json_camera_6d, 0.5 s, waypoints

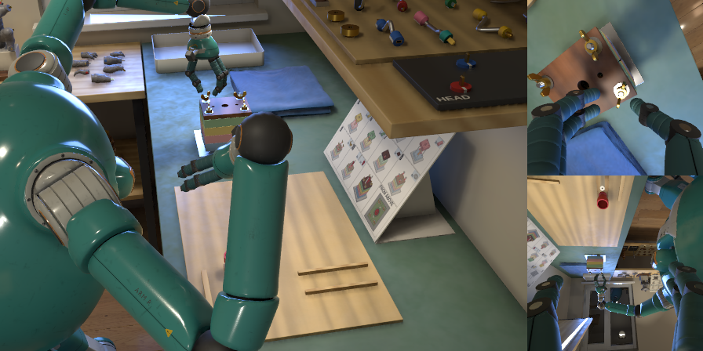R -57 -6 1062, -24 17 95, -95 18 -27, 126, tips 0 -75 146, 12 74 147, -12 74 147. L -152 -241 1785, 9 87 47, -90 -13 41, 37, tips 0 27 145, 12 -26 147, -12 -26 147. Base. Camera 877, 0 -86 -52
{"right": {"position": [-0.057, -0.006, 1.062], "rotation": [0.215, 0.969, -0.121, -0.946, 0.176, -0.273], "gripper": 0.126, "thumb": [0.000, -0.075, 0.146], "index": [0.012, 0.074, 0.147], "middle": [-0.012, 0.074, 0.147]}, "left": {"position": [-0.152, -0.241, 1.785], "rotation": [-0.421, 0.467, -0.777, -0.902, -0.127, 0.413], "gripper": 0.037, "thumb": [0.000, 0.027, 0.145], "index": [0.012, -0.026, 0.147], "middle": [-0.012, -0.026, 0.147]}, "base": [0.000, 0.000, 0.000]}

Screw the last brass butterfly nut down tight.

{"right": {"position": [-0.057, -0.006, 1.062], "rotation": [0.216, 0.969, -0.121, -0.946, 0.176, -0.273], "gripper": 0.126, "thumb": [0.000, -0.075, 0.146], "index": [0.012, 0.074, 0.147], "middle": [-0.012, 0.074, 0.147]}, "left": {"position": [-0.118, -0.226, 1.777], "rotation": [-0.422, 0.468, -0.777, -0.902, -0.127, 0.413], "gripper": 0.037, "thumb": [0.000, 0.027, 0.145], "index": [0.012, -0.026, 0.147], "middle": [-0.012, -0.026, 0.147]}, "base": [0.000, 0.000, 0.000]}
